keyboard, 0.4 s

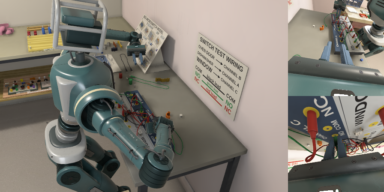R 73 862 980, -13 70 70, -98 1 -19, 11. L -11 753 1437, 17 35 -92, -98 0 -18, 27. Base. Camera 1750, 2 57 82, 100 -3 0

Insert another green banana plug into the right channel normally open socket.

R> f9 w1 x10
